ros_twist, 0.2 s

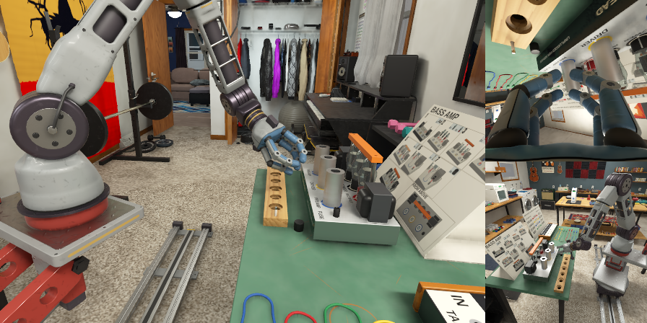R 649 -404 135, -18 -79 -59, 91 -36 20, 11, tips 18 -14 145, 18 13 145, -18 11 144, -18 -13 145. Camera -29 -609 391, 83 44 -34, 47 -88 1

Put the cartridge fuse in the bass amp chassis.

twist: {linear: {x: -0.094, y: 0.018, z: -0.030}, angular: {x: 0.49, y: -0.33, z: -0.43}}
gripper: {position: 0.011}
thumb: {thumb_x: 0.000, thumb_y: -0.006, thumb_z: 0.004}
index: {index_x: 0.000, index_y: 0.011, index_z: 0.006}
middle: {middle_x: 0.000, middle_y: 0.016, middle_z: 0.008}
ring: {ring_x: 0.000, ring_y: -0.011, ring_z: 0.006}
